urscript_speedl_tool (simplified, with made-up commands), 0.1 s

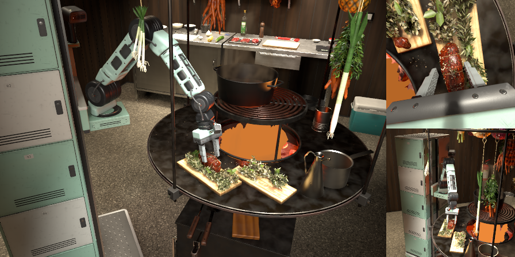R 74 709 1078, 15 97 -19, -77 0 -64, 58. Camera 776, 0 48 88, 100 -1 0

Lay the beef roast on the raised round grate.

speedl(in_tool([-0.007, -0.007, -0.001, 0.00, 0.00, 0.00]), a=5)
rq_move(121)
